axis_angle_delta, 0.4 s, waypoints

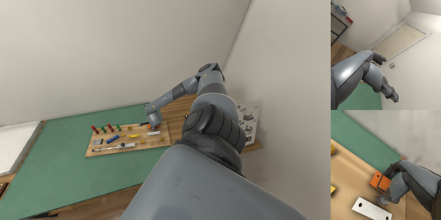R 429 -414 863, 0 1 -100, 64 -77 -1, 67, tips 17 5 124, 27 88 125, 6 88 125, -13 40 66. L 485 277 1418, 75 -67 -2, -66 -74 11, 96, tips 17 13 122, 29 -106 123, 6 -107 125, -18 -107 121. Base. Head -57 48. Camera 93 -66 1547, 37 -56 -74, -83 -55 0

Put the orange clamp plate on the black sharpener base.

right position: 0.0 0.0 0.1; gripper: 6.0; thumb: 0.0 0.4 0.0; index: 0.0 -0.4 0.0; middle: 0.0 -0.3 0.0; ring: 0.0 0.0 0.0
left position: 0.1 0.0 0.0
head: 0.1 0.0
